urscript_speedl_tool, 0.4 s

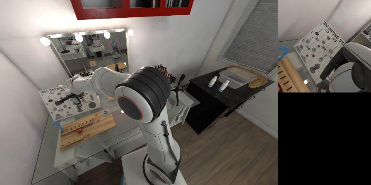R -448 542 434, -8 100 2, -81 -8 59, 1, tips 21 50 177, 23 83 178, 9 62 105, -14 57 94, -30 56 84. Base. Camera 801, 0 69 72, 100 0 0

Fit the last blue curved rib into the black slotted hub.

speedl(in_tool([0.138, 0.105, 0.082, 0.04, 0.09, -0.83]), a=5)
rq_move(253)
set_thumb([0.000, 0.000, 0.000])
set_index([0.000, 0.000, 0.000])
set_middle([0.000, 0.000, 0.000])
set_ring([0.000, 0.000, 0.000])
set_little([0.000, 0.000, 0.000])
set_base([0.000, 0.000, 0.000])
